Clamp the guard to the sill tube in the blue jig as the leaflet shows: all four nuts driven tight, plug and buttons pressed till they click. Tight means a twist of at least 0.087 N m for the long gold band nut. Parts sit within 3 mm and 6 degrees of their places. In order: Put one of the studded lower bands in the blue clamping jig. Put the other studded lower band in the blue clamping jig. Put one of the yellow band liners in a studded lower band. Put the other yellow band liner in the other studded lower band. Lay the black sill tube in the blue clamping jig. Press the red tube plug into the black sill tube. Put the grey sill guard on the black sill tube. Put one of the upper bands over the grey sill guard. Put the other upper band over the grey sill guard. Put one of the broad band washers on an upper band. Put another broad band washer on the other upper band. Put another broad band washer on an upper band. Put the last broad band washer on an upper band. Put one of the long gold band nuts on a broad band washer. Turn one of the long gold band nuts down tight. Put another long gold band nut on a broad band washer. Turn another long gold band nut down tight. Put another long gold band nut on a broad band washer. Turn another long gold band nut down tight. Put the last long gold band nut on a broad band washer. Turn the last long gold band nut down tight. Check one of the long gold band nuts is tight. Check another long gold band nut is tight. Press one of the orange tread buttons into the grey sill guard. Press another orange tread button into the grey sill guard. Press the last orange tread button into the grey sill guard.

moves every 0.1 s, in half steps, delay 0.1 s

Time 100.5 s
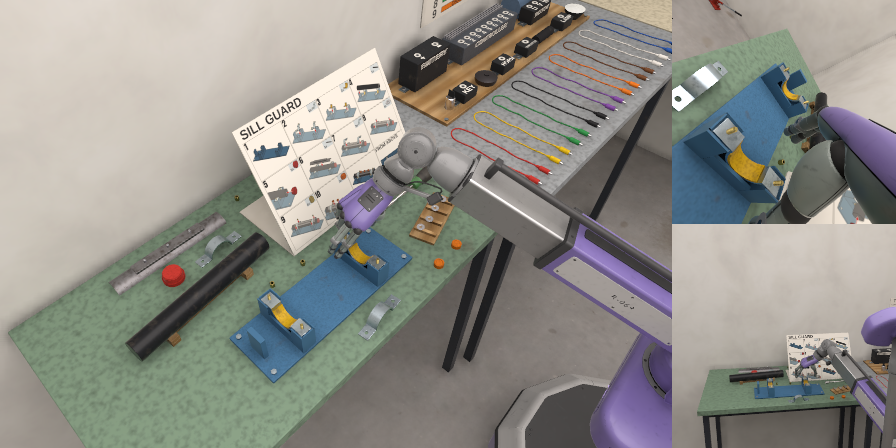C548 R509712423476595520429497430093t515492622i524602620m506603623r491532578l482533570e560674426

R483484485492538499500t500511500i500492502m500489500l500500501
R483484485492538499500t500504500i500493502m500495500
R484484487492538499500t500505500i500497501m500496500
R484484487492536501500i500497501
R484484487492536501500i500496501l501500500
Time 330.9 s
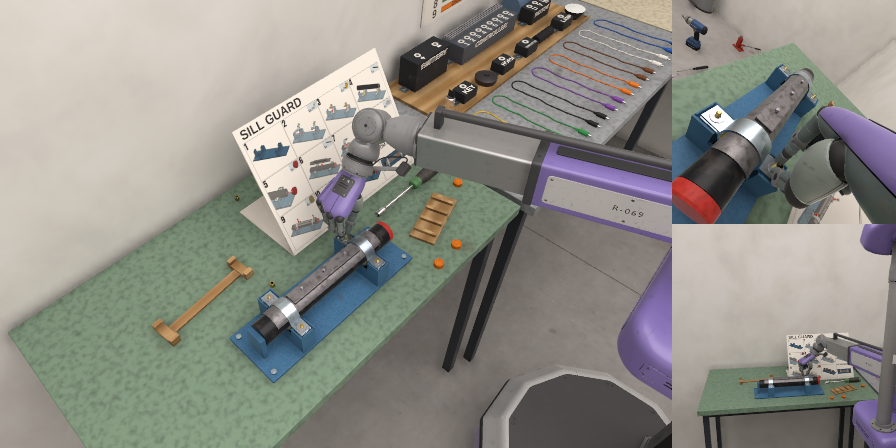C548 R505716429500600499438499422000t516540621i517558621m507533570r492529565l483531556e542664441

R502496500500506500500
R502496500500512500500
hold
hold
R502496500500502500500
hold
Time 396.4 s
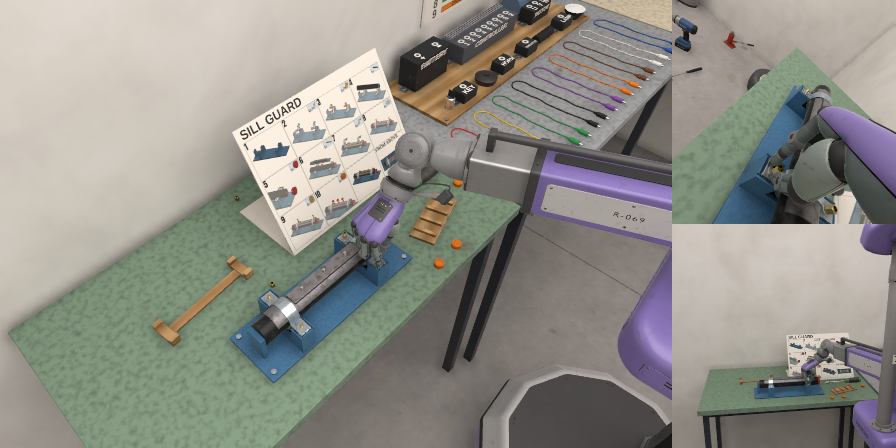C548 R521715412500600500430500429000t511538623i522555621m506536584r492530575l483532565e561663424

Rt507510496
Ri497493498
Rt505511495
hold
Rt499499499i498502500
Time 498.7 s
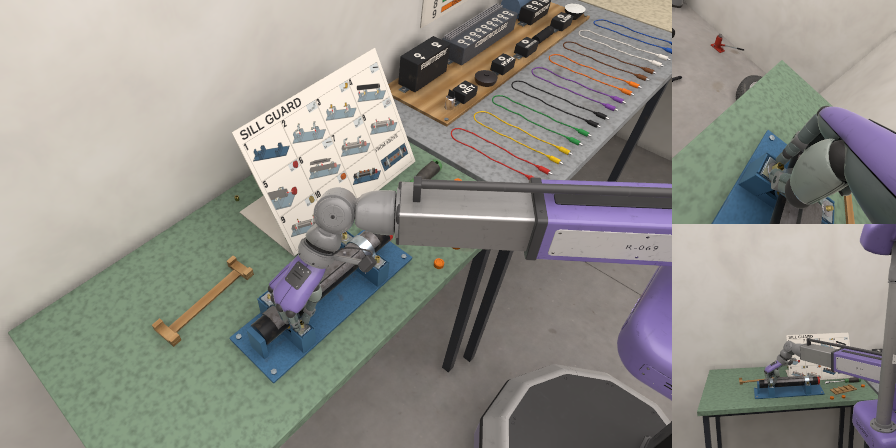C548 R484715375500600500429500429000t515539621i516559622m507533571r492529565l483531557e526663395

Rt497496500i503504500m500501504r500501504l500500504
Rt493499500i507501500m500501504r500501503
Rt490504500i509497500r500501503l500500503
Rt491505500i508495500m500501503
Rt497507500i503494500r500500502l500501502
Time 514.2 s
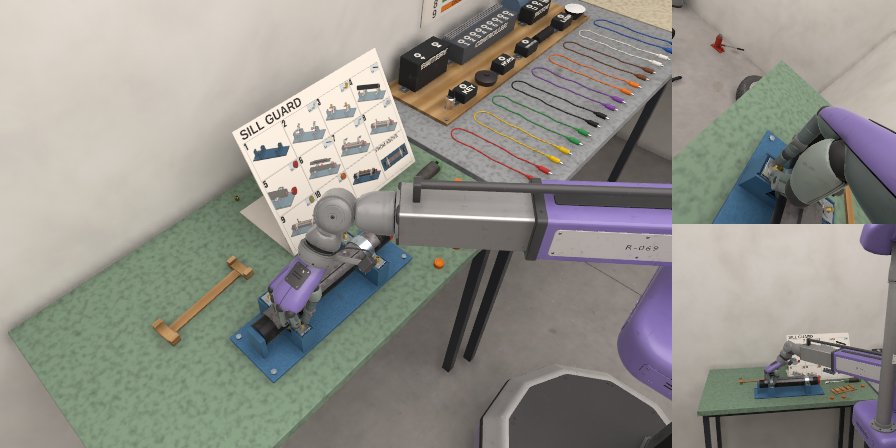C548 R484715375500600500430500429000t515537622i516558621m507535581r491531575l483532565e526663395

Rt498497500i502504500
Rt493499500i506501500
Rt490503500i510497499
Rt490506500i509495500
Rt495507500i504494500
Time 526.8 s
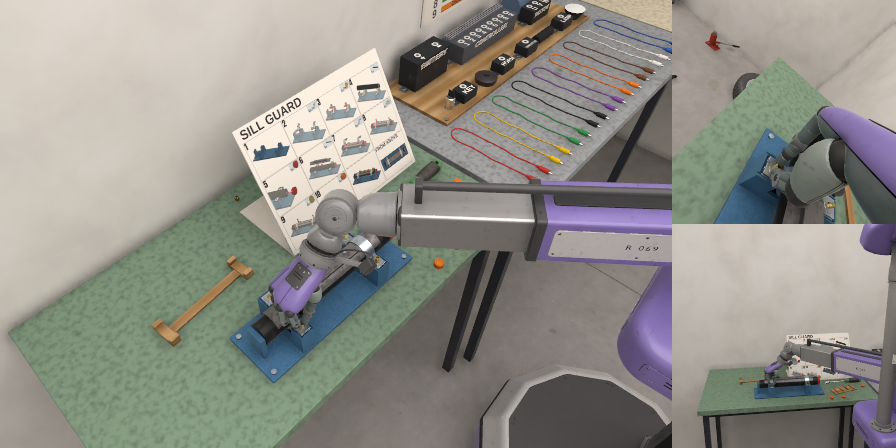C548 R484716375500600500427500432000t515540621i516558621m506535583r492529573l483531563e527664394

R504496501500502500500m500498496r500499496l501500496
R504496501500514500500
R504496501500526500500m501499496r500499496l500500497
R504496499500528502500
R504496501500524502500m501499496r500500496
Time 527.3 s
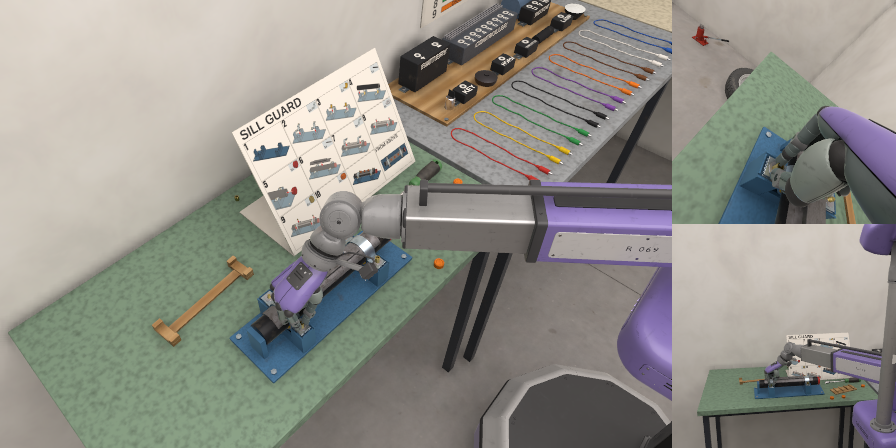C548 R484716375500600500420500440000t514540621i516558621m506534580r492528568l484531558e529664393

R502496502500520500500
R502496502500520500500m500499496
R502496502500520500500
R504496501500520502500t508536477m500499496r500501497
R502498502500518500500m500499496
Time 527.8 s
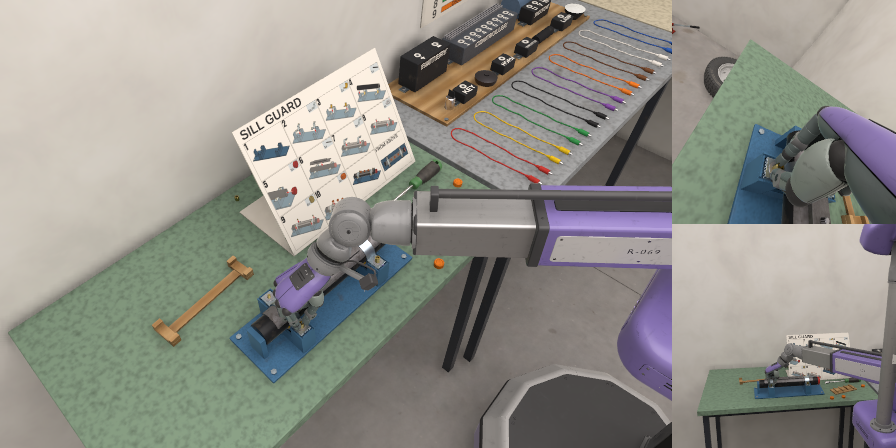C548 R484716375500600500411500454000t514540621i516558621m507534577r492528566l483531557e533664390

R502496502500518500500
R502496502500518500500m500499496
R504496501502518502500m500499496
R504496501500520502500
R502496502500520500500
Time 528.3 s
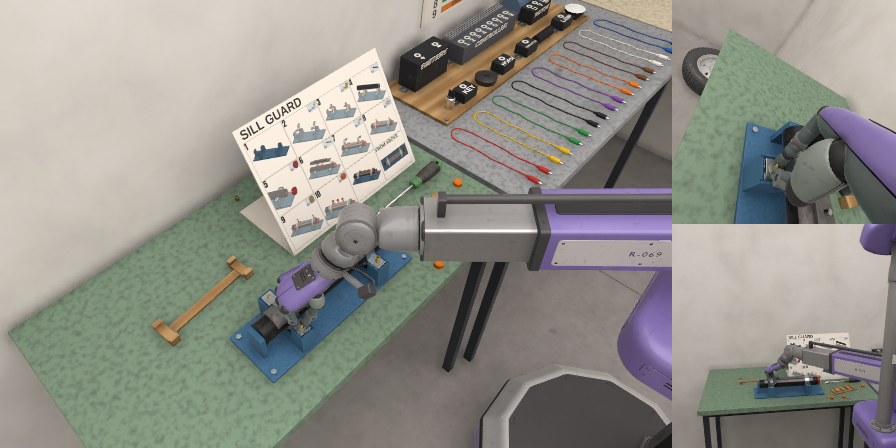C548 R485716375500600500405500468000t514540621i516558621m507532571r492529564l483531556e535664386

R502496502500518500500
R502496500500518500500
R504498499500518500500
R502496502500518500500
R502496502502518500500
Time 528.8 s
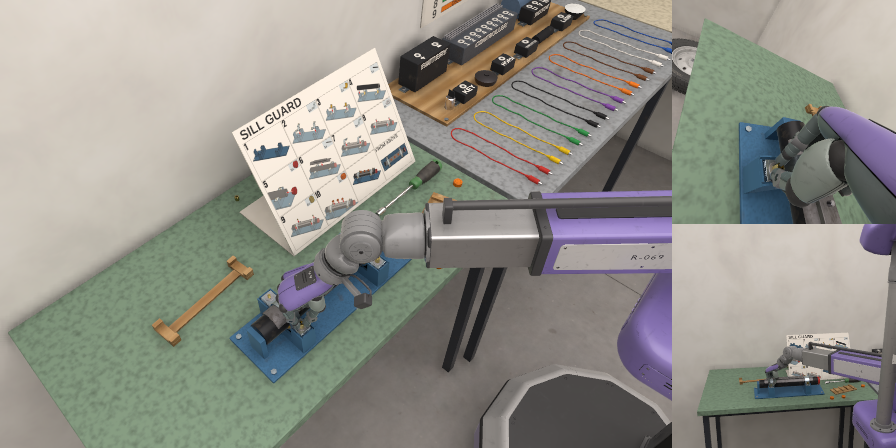C548 R485716375500600500401500484000t514540621i516558621m507532570r492529564l483531556e537664383

R502496502500520500500
R504496501500520500500
R504496501500518502500
R502496500502518502500
R502496502500518500500
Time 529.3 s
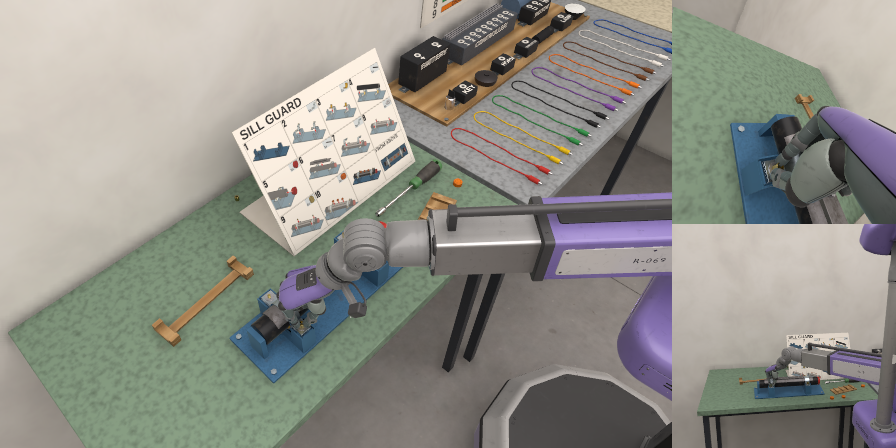C548 R485716375499600500400499499000t514540621i516558621m507532570r492529564l483531556e538664379

R502496502500518500500
R502496502500518500500
R504496499500518500500
R504496501500518500500
R502496502500512500500t509536478
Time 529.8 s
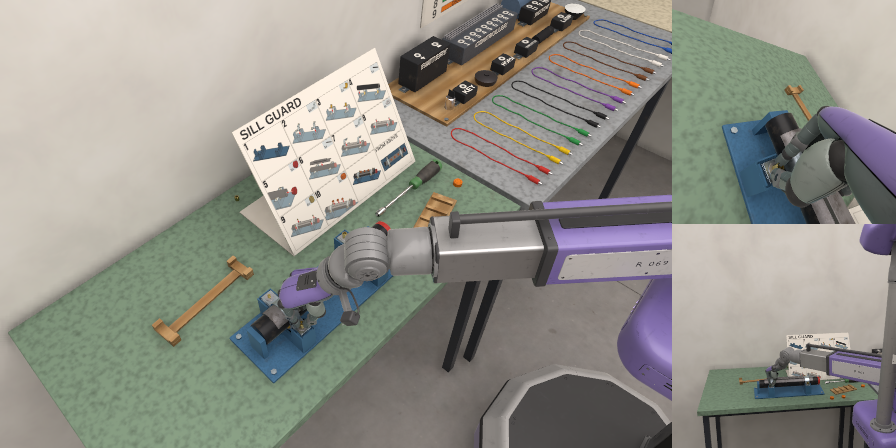C548 R485716375500600500401500515000t514540621i516558621m507532570r492529564l483531556e538664376

hold
hold
hold
Rt504522490i504479492r500500499
R504496499t500502499i500498499r500500499l500500501
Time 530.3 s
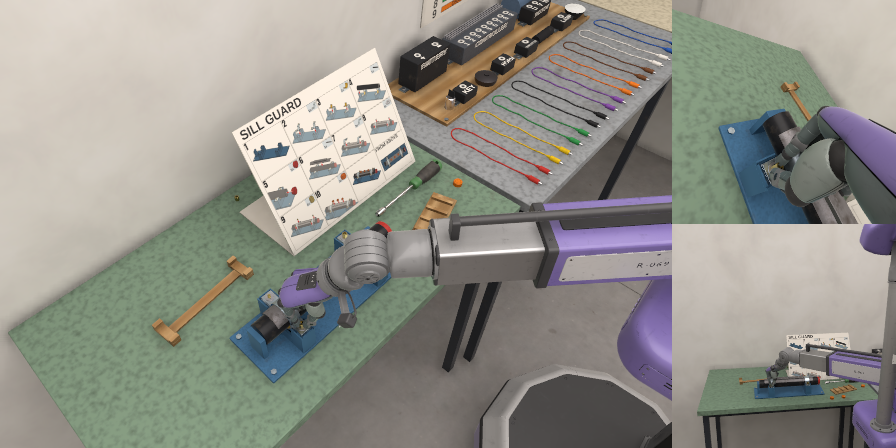C548 R485716375500600500402500518000t516540622i516558621m507532570r492529564l483531556e538664375

Rt500499500i500501500r499500500l499500500
Rr499500500l501500500
Rt500499500i500499500r500500499l501500500
Ri500499500r501500500l501500500
Rt500496499i499503500
Rt500492500i499506501m500501507r500500503l500499505
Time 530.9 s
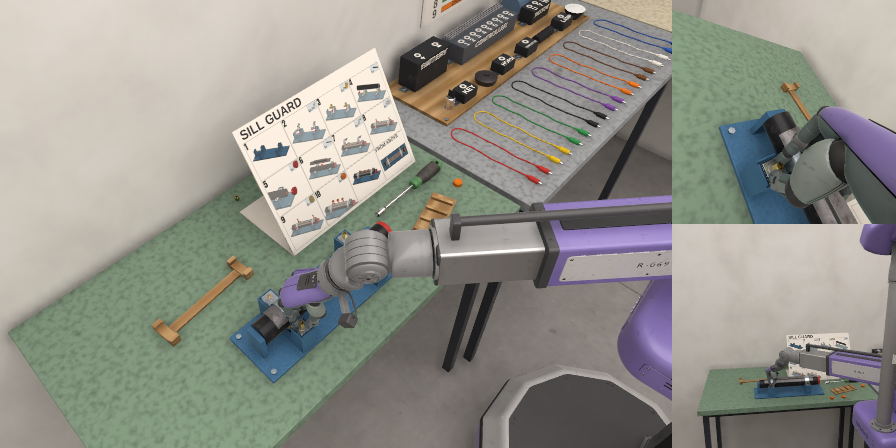C548 R485715375500600500402500518000t515537622i516561622m507532570r492529565l483531556e538663374

Rt500493500i499507501r499501509l500500509
Ri499504500m500503512
Rt500499500l500502508
R500498502500494500500i499504500r500501503
R500498502500480500500m499501503r500501503l500501505
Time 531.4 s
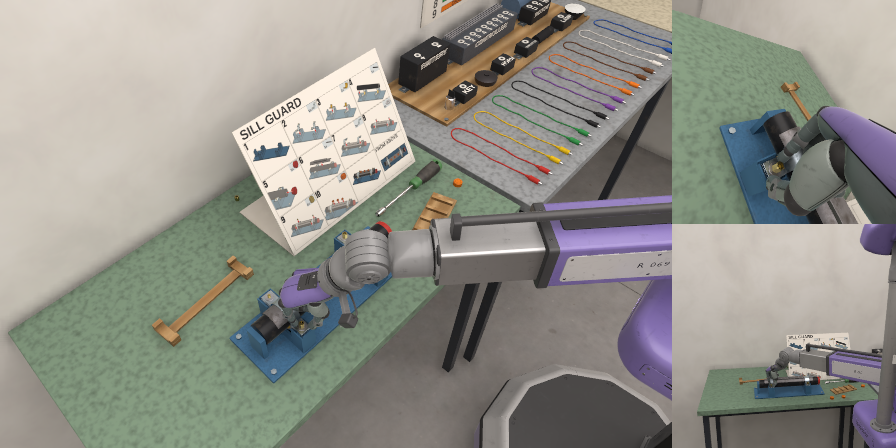C548 R485715375500600500402500518004t515530622i515564622m507535581r492530574l483531565e538663374

R500498502500466500500m499501503r500501503l500501502
R500498502500460500500i499504501l500501502
R500498502500460500500m500501502l500501502
R500498502500460500500i499504500
R500498502500460500500
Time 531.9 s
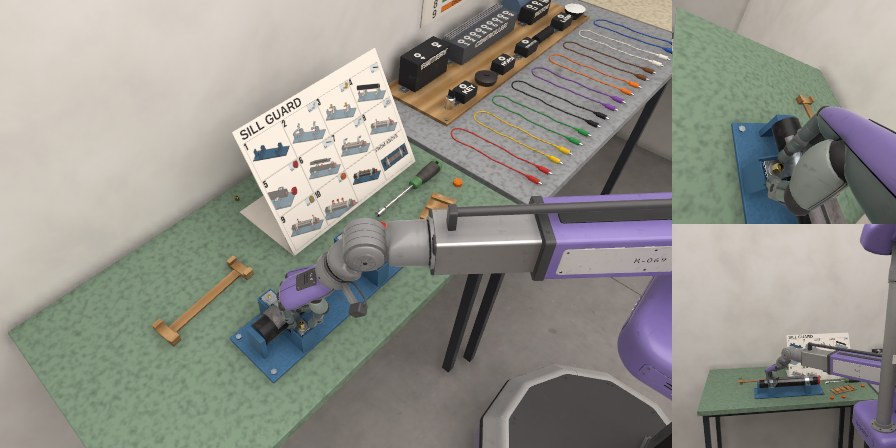C548 R485715375500600500400500494005t515530622i515566623m506536586r492531578l482532569e537663380

R500498502498460500500i500501500m500500501l500500501
R500498502498460500500i500497500
R502498502498460500500
R502498502500460500500i500497500
R502498502500460500500
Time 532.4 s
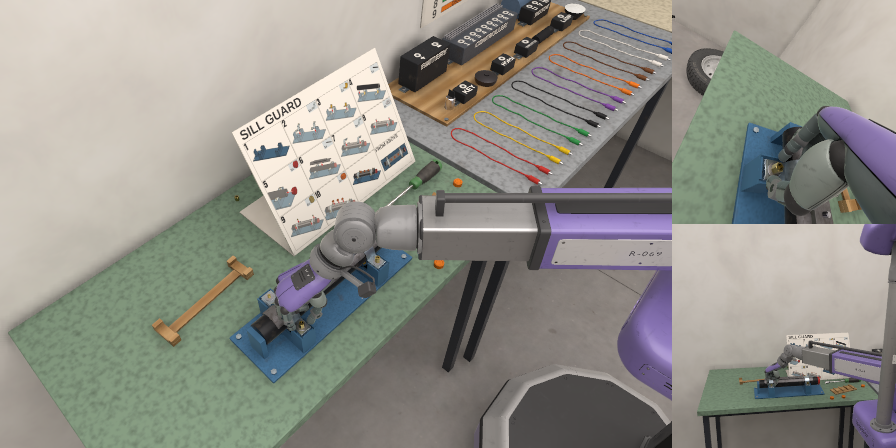C548 R484715375500600500408500461006t515530622i515566623m506536587r492531578l482532570e534663387

R500498502500460500500i500499500
R500498502498460500500
R500498502498468500500
hold
hold
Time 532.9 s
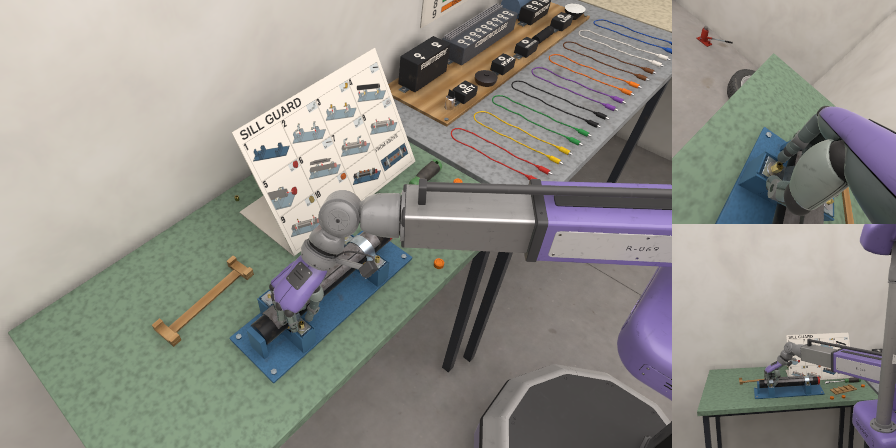C548 R484715376500600500425500434005t515530622i515565623m506536587r492531578l482532570e528664394

hold
hold
R504498499500498498500
hold
hold
hold
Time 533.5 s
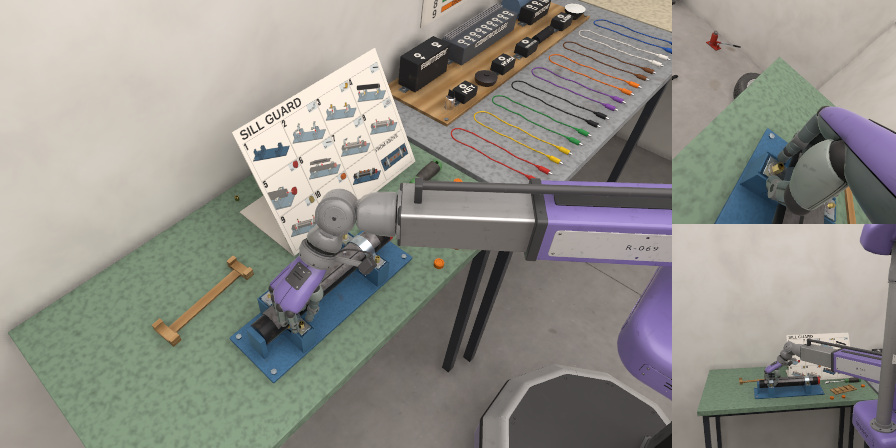C548 R484715375501600500427500431005t515530622i515565623m506536587r492531578l482532570e527664394

Rt500503500i500497499
Rt500504500i501495499
Ri500498500
Rt500504500i500503500
Rt500504500i500502500
Ri500499500
Rt500504500
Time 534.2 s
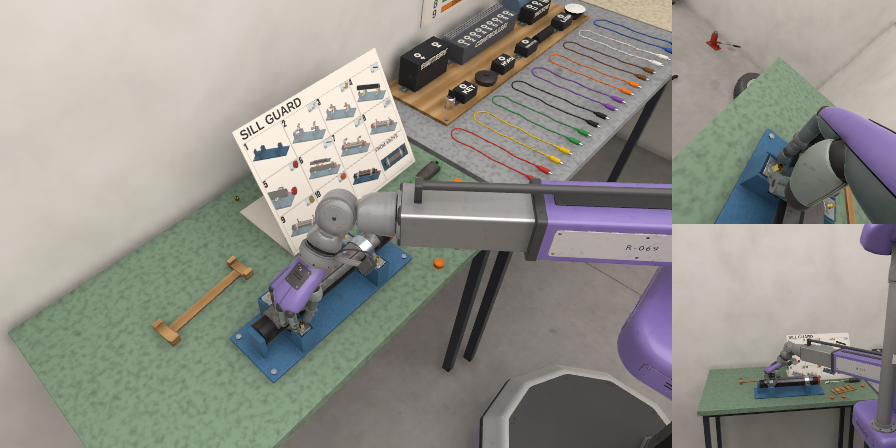C548 R484715375501600500427500432000t515536622i516564622m506536587r492531578l482532570e527664394

Ri500501500
Rt500501500i500499500
Rt500498500i501497499
Ri500501500
Rt500499500i500501500
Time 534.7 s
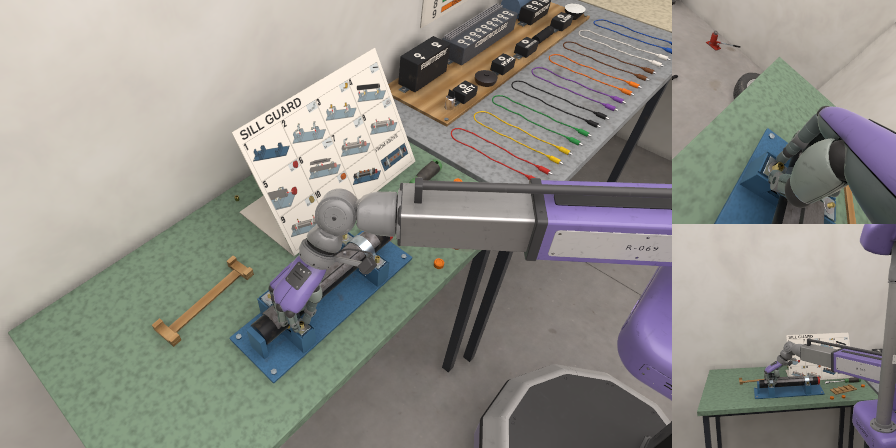C548 R484715375501600500427500432000t515537622i516561622m506536587r492531578l482532570e527664394

Rt502514495i501492499m500499498r500500498l500500499
Rt504528486i504476492m500498496r500499496l501499497
Rt506536478i507466484m500498496l502499496
Ri506467484m500498496r500499496l502499496
Rt506536478i505465482m501498496r500499496l502500496
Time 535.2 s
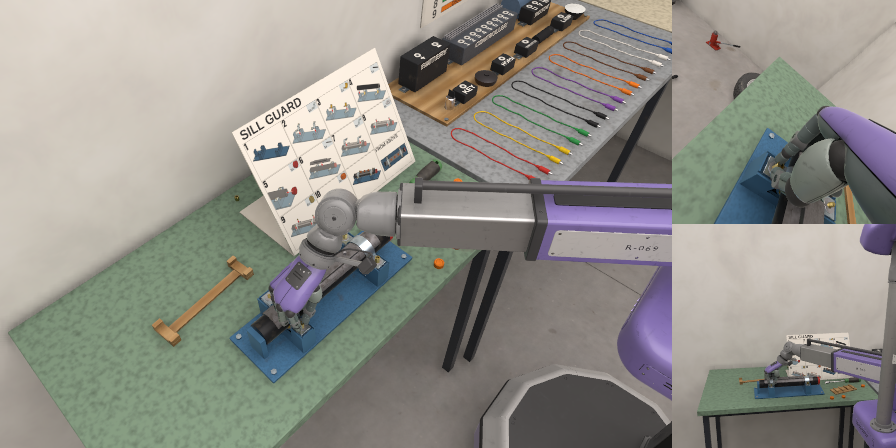C548 R484716375501600500427500432000t515540621i517559622m506535585r492530575l483531567e527664394

Rt507537478i507466483m501498496r500499496l501499496
Rt507537477m500498496r500499496l501499496
Rm500498496r500499496l500499496
Rm500498496r500499496
R502498502500502500500m500498496r500499496l500500498
R502498502500508500500m500499496r500499496l500501498
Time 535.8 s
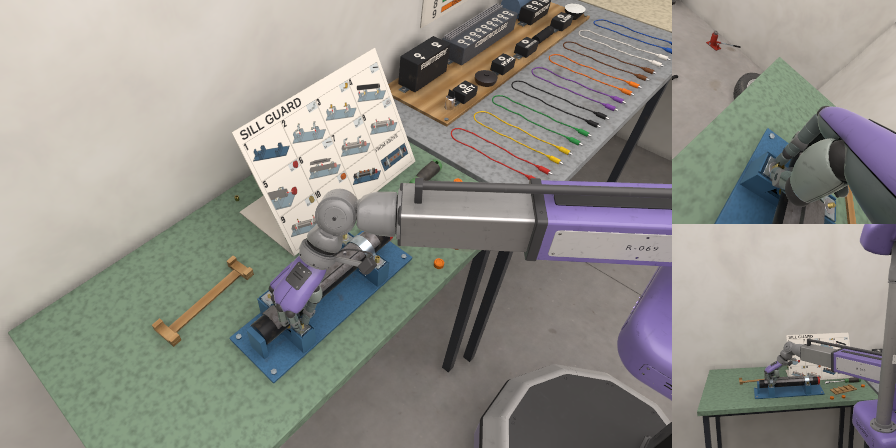C548 R485716375501600500427500431000t515541621i516559622m506535583r492529569l483530560e527664394

R502498500500514502500
R502498500500516502500m501499496r500500497l500501499
R502498500500518500500m501499496
R500498502500518500500
R500498502500518500500m500499496r500501498l501500500
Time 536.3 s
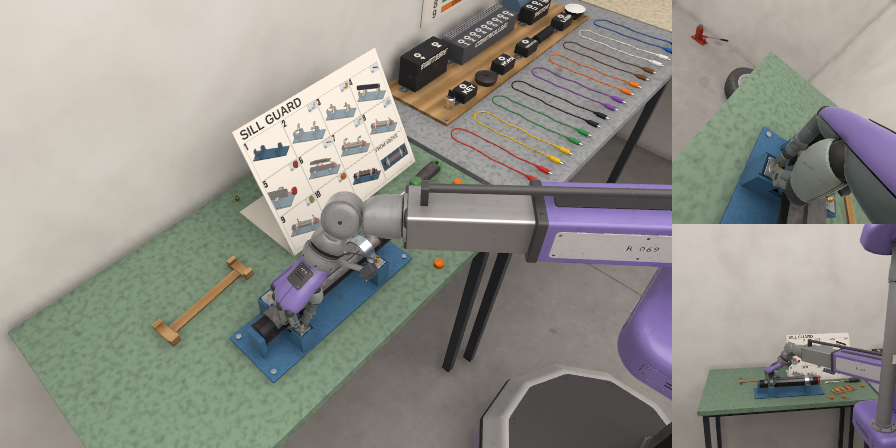C548 R485716375500600500421500439000t514541621i516559622m507535579r492528565l483531557e529664393

R502498502500518500500m500499496
R502498502500518500500
R502498502500514502500m500499496r499500498
R500498500500510502500m500499496
R500498502500506500500
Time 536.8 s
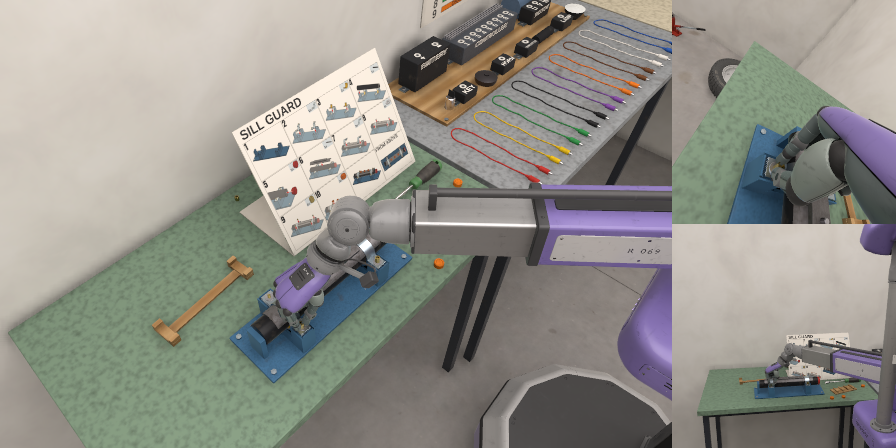C548 R485716375500600500413500451000t514541621i516559622m507534574r492529565l483531557e532664390

R500498502500506500500t509536477m500499497
R500498502500506500500
R500498502502506500500
R500498500500506500500
R500498500500506500500
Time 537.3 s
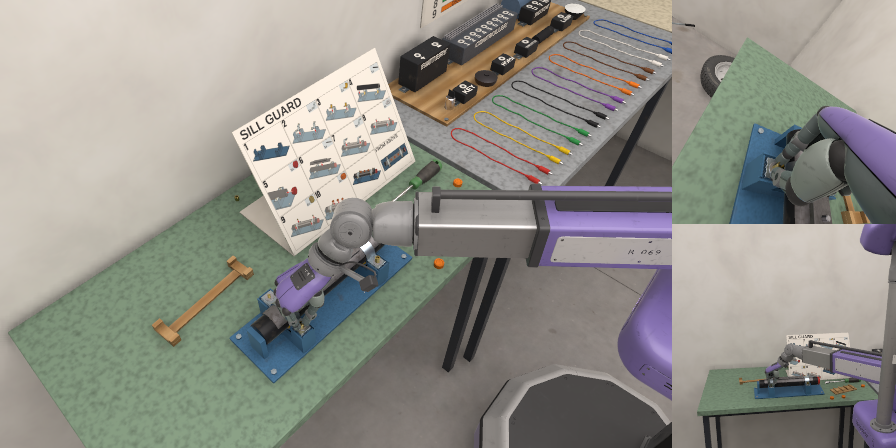C548 R485716375500600500410500456000t515541621i516559622m507532570r492528564l483531556e533664389

R502498502500506500500
R500498502500506500500
R500498502500506500500
R500498502500506500500
R502498502500510502500
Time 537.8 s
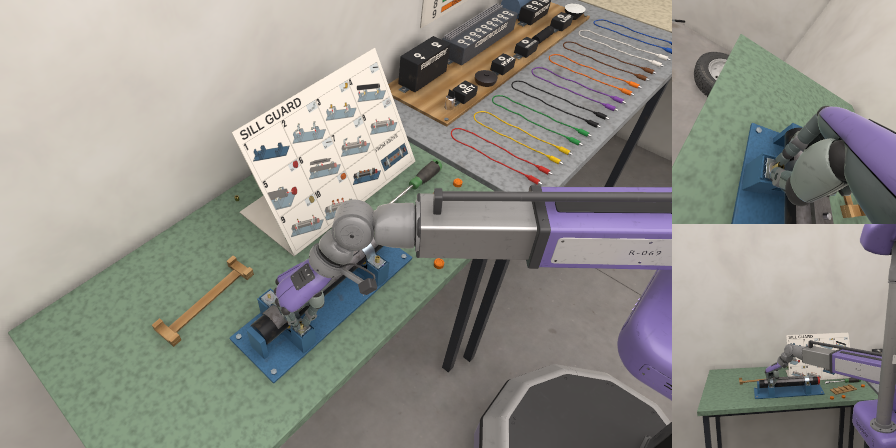C548 R485716375500600499408500461000t515541621i516559622m507532570r492528564l483531556e534664388

R502498502500514502500
R500498502500518500500
R500498502500518500500
R500498500500518500500
R500498500500518500500
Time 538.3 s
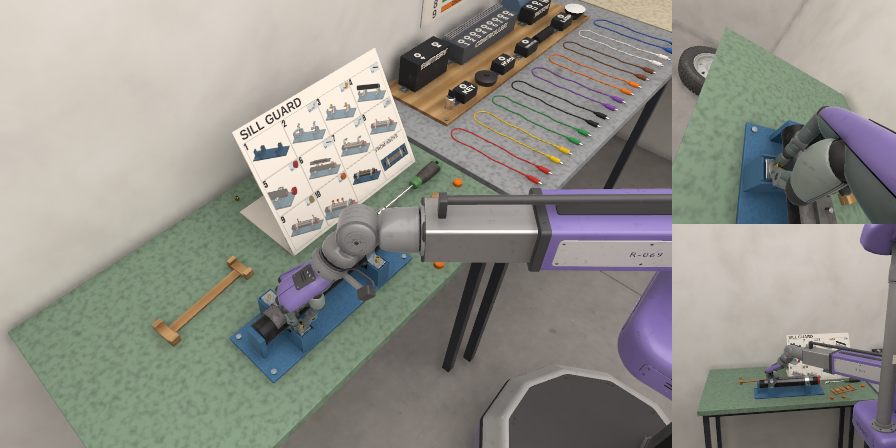C548 R485716375500600499404500471000t515541621i516559622m507532570r492528564l483531556e535664386

R500498502502514500500
R500498502500510500500
R500498502500506500500
R500498502500506500500
R500498502500506502500
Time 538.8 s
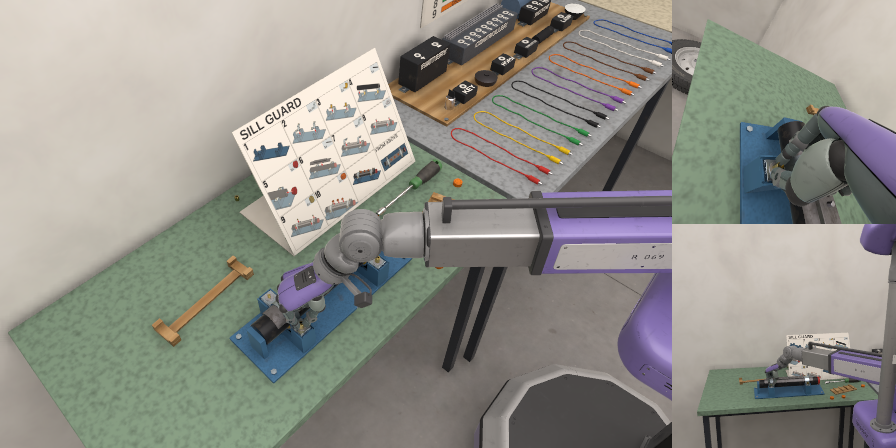C548 R485716375500600499402500481000t514541621i516559622m507532570r492528564l483531556e536664383

R500498502500508502500
R500498502500510500500
R500498502500514500500
R500498502500512500500
R502498502500510500500
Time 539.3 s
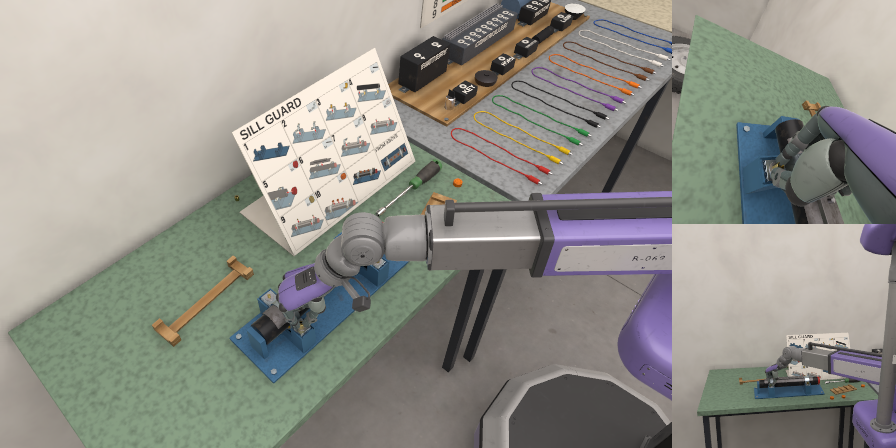C548 R485716375500600499401500489000t514541621i516559622m507532570r492528564l483531556e537664382

R500498502502508500500
R500498502502506500500
R500498502500506500500
R500498502500506500500
R500498502500506500500
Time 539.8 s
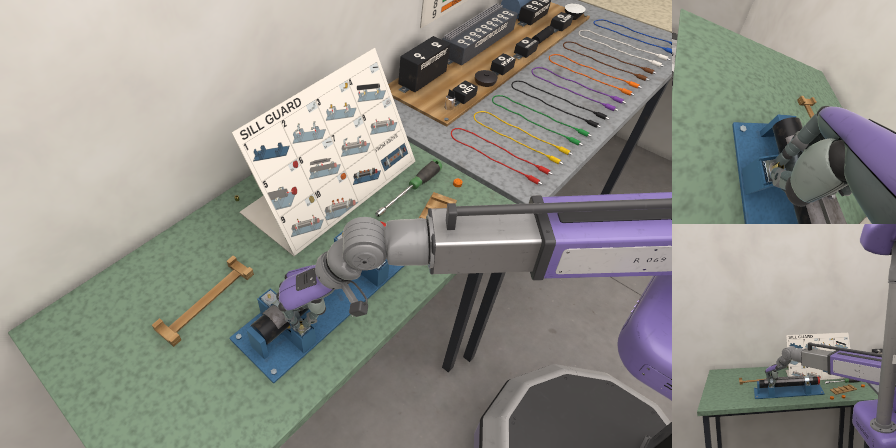C548 R485715375500600500400500495000t514541621i516559622m507532570r492528564l483531556e538664380

R500498502500506500500
R500498502500506500500
R500498502500506500500t510537476i507466483
R500498502500506500500
R501498504500508500500
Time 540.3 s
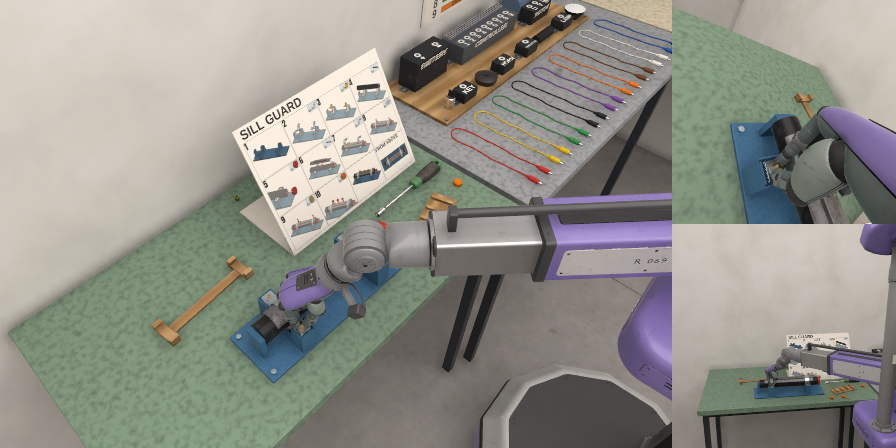C548 R485716375500600500400500500000t514541621i516559622m507532570r492528564l483531556e538664379

R500498502500512500500
R500498502500514500500
R502498502500496500500
hold
hold
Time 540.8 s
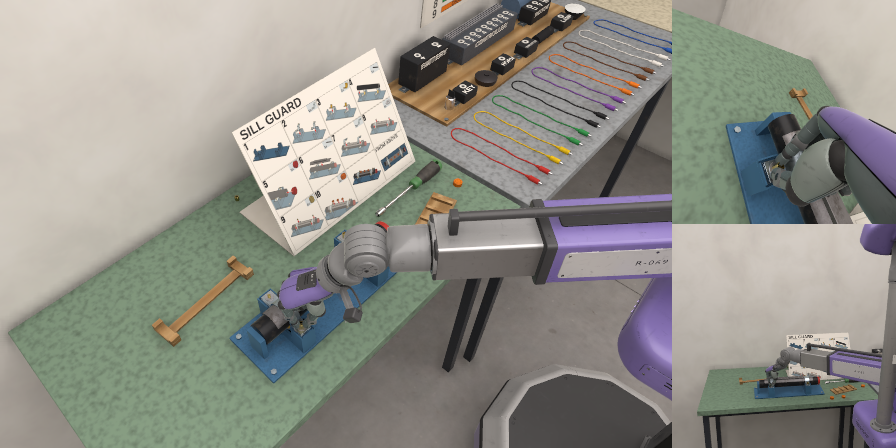C548 R485715375500600500400500506000t514541621i517559622m507532570r492528564l483531556e538664377

hold
hold
R500498502500504500500
R500498502500506500500
R500498502500508500500
R500498502500508500500
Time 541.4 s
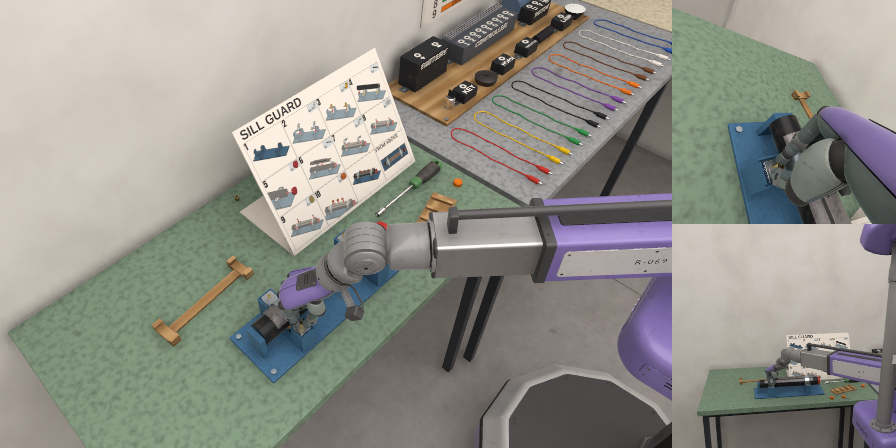C548 R485715375500600499400500505000t515541621i517559622m507532570r492528564l483531556e538664378

R500498502500508500500
R500498502500508500500
R500498502500508500500
R500498502500510500500
R500498502500510500500
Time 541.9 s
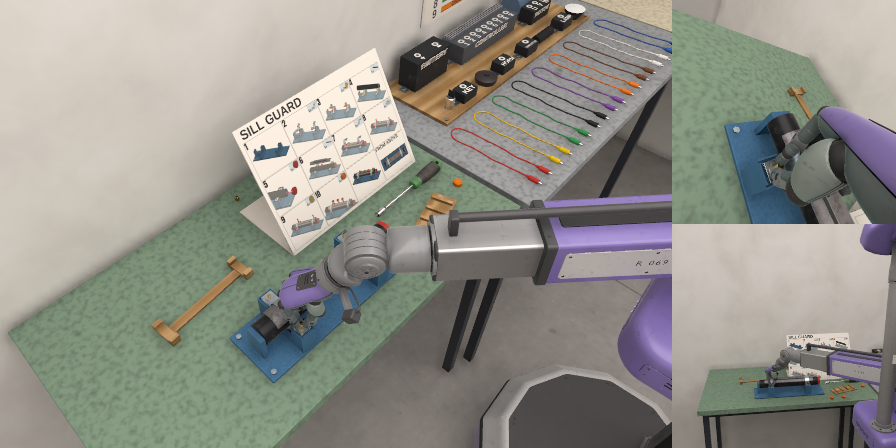C548 R485716375500600499401501511000t514541621i517559622m507532570r492528564l483531556e538663376

R500498502500508500500
R500498502500508500500
R501498504502508502500
R501498504502508502500t512537476i507467484
R501498504500506500500
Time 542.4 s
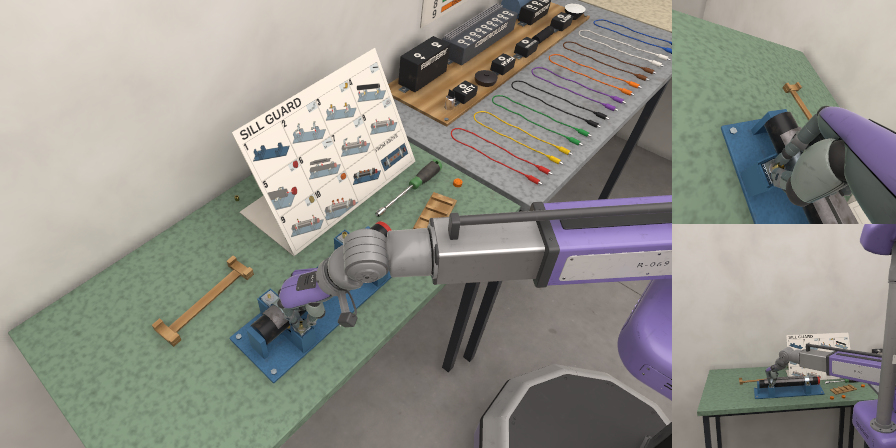C548 R485716375500600499402500518000t513541621i517559622m507532570r492528564l483531556e538663375

hold
R500498502500504500500
R500498502
R500498502500504500500
R500498502500504500500
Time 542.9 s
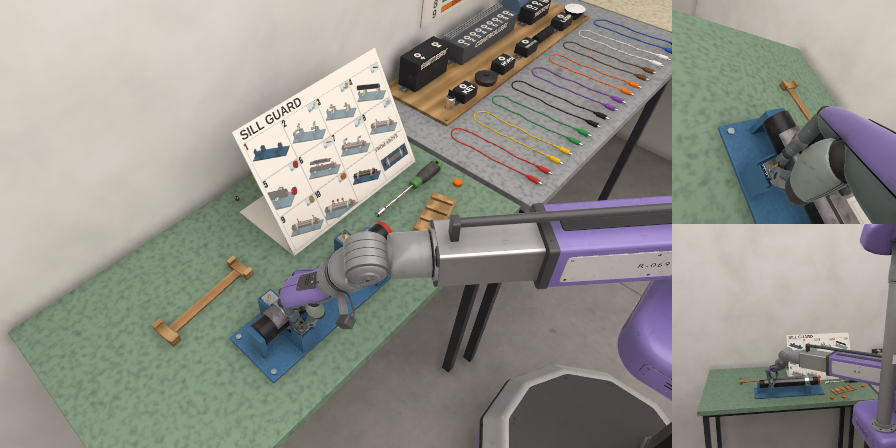C548 R485715375500600500402500521000t516541621i516559622m507532570r492528564l483531556e538664374

R500498502500508500500
R500498502500508500500
R500498502500508500500
R500498502500508502500
R500498500500510502500
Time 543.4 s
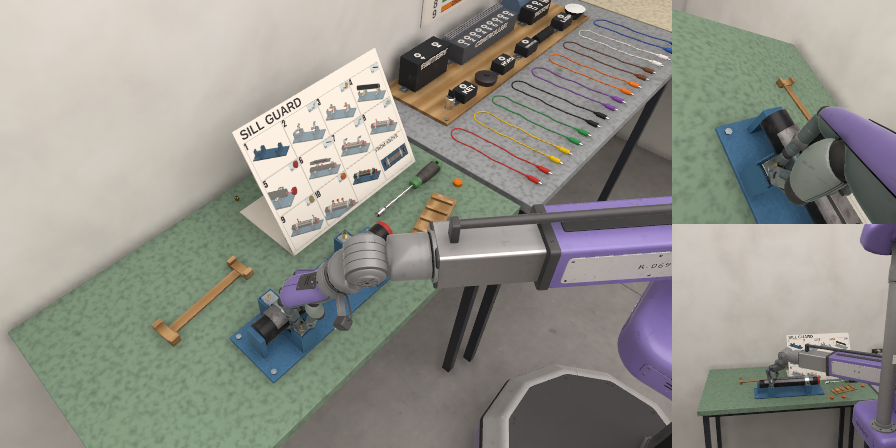C548 R485715375500600499404501526000t518541622i516559622m507532570r492528564l483531556e538663373

R500498500500510500500
R500498500500508500500t506537476
hold
hold
R500498502
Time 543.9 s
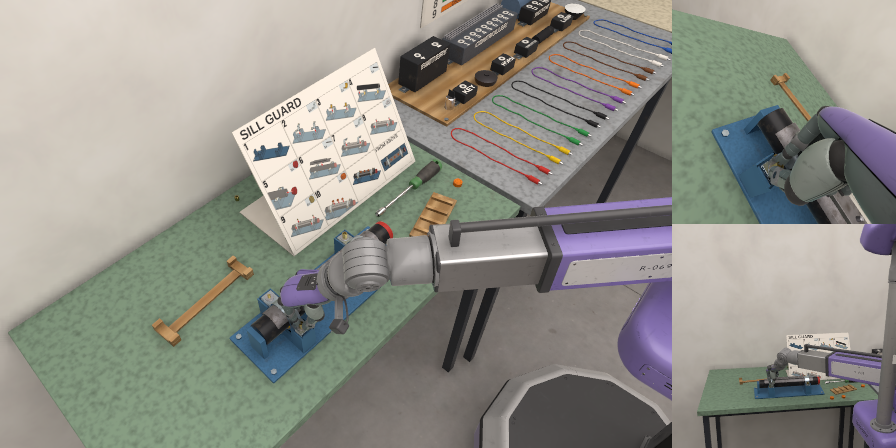C548 R485715375500600499405500532000t517541621i516559622m507532570r492528564l483531556e538664371

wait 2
Rt503520490i503482494r500500499
R500496502t499500500i500499500r500499500l501500500
Rt500499500i500501500r499500500l499500500
R500498502r500500499l499500500
Rt501500499i500501500r500501500l500500501
Rl501500500
Rt500496499i499505501m500500501l501500501
Rt499492500i499506501m500500503r500500503l500500506
